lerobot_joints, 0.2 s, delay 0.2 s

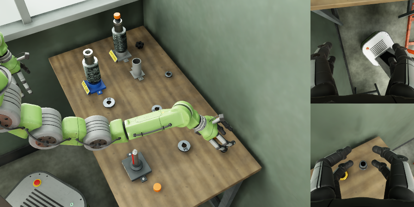R joints 46 31 18 50 150 58 -87, 553 -762 882, 39 -68 -63, -87 -50 0, 45, tips 19 -31 147, 18 30 147, -18 30 147, -18 -30 146. L joints -1 -56 85 89 72 -146 115, 362 139 899, 8 -21 -97, -64 -76 11, 126, tips 18 74 147, 18 -74 147, -18 -74 147, -18 74 147. Torso joints 672. Camera -156 -838 1934, 54 31 -79, 50 -87 0
{"right_j1.pos": 46.4, "right_j2.pos": 31.0, "right_j3.pos": 17.8, "right_j4.pos": 49.9, "right_j5.pos": 150.3, "right_j6.pos": 57.6, "right_j7.pos": -87.4, "right_grip.pos": 35, "right_thumb_x.pos": 18.6, "right_thumb_y.pos": -30.5, "right_thumb_z.pos": 146.8, "right_index_x.pos": 18.4, "right_index_y.pos": 30.0, "right_index_z.pos": 146.7, "right_middle_x.pos": -18.4, "right_middle_y.pos": 30.4, "right_middle_z.pos": 146.8, "right_ring_x.pos": -18.4, "right_ring_y.pos": -30.3, "right_ring_z.pos": 146.5, "left_j1.pos": -1.0, "left_j2.pos": -56.4, "left_j3.pos": 85.0, "left_j4.pos": 89.0, "left_j5.pos": 71.7, "left_j6.pos": -146.3, "left_j7.pos": 115.4, "left_grip.pos": 100, "left_thumb_x.pos": 18.4, "left_thumb_y.pos": 74.0, "left_thumb_z.pos": 146.6, "left_index_x.pos": 18.4, "left_index_y.pos": -74.1, "left_index_z.pos": 146.5, "left_middle_x.pos": -18.4, "left_middle_y.pos": -74.1, "left_middle_z.pos": 146.5, "left_ring_x.pos": -18.4, "left_ring_y.pos": 74.1, "left_ring_z.pos": 146.5, "t1.pos": 672.2}

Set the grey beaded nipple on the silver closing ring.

{"right_j1.pos": 46.5, "right_j2.pos": 31.8, "right_j3.pos": 16.9, "right_j4.pos": 49.0, "right_j5.pos": 150.6, "right_j6.pos": 56.4, "right_j7.pos": -86.8, "right_grip.pos": 28, "right_thumb_x.pos": 18.6, "right_thumb_y.pos": -25.5, "right_thumb_z.pos": 146.8, "right_index_x.pos": 18.4, "right_index_y.pos": 25.0, "right_index_z.pos": 146.7, "right_middle_x.pos": -18.4, "right_middle_y.pos": 25.4, "right_middle_z.pos": 146.8, "right_ring_x.pos": -18.4, "right_ring_y.pos": -25.8, "right_ring_z.pos": 146.5, "left_j1.pos": -1.0, "left_j2.pos": -56.4, "left_j3.pos": 85.0, "left_j4.pos": 89.0, "left_j5.pos": 71.7, "left_j6.pos": -146.3, "left_j7.pos": 115.4, "left_grip.pos": 100, "left_thumb_x.pos": 18.4, "left_thumb_y.pos": 74.0, "left_thumb_z.pos": 146.6, "left_index_x.pos": 18.4, "left_index_y.pos": -74.1, "left_index_z.pos": 146.5, "left_middle_x.pos": -18.4, "left_middle_y.pos": -74.1, "left_middle_z.pos": 146.5, "left_ring_x.pos": -18.4, "left_ring_y.pos": 74.1, "left_ring_z.pos": 146.5, "t1.pos": 672.2}
